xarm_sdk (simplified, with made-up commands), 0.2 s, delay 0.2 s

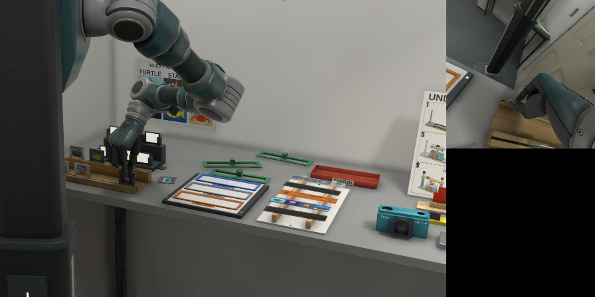R 403 -111 53, -5 3 -100, -87 49 6, 0, tips 15 37 124, 17 52 126, 6 43 74, -10 40 66, -21 39 59. Base. Camera -1188 -323 651, 95 -2 -31, -1 -100 4
arm.set_servo_cartesian([403.0, -110.9, 53.2, 176.8, -0.1, -119.7])
arm.set_gripper_position(0)
arm.move_thumb(15.3, 37.1, 123.9)
arm.move_index(16.6, 51.8, 125.6)
arm.move_middle(6.4, 43.2, 73.8)
arm.move_ring(-9.7, 40.2, 65.6)
arm.move_little(-21.4, 39.0, 59.1)
base.move(0.0, 0.0, 0.0)

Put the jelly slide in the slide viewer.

arm.set_servo_cartesian([403.6, -111.0, 71.2, 176.7, -0.1, -120.2])
arm.move_thumb(16.3, 48.1, 120.9)
arm.move_index(18.5, 39.8, 121.6)
arm.move_middle(6.4, 43.2, 68.4)
arm.move_ring(-9.6, 40.1, 60.2)
arm.move_little(-20.0, 39.1, 55.0)
